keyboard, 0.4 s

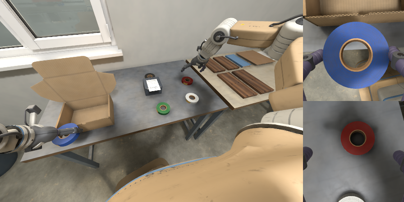R 280 401 609, 0 87 49, 100 1 -1, 113, tips 0 -65 146, 0 64 147. L -336 382 152, -12 90 42, 97 0 26, 81, tips 0 53 146, 0 -45 145. Base. Head -27 50. Camera 537, 0 77 64, 100 0 0

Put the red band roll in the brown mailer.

R> d9 f16 w15 e2 x1 L> x15
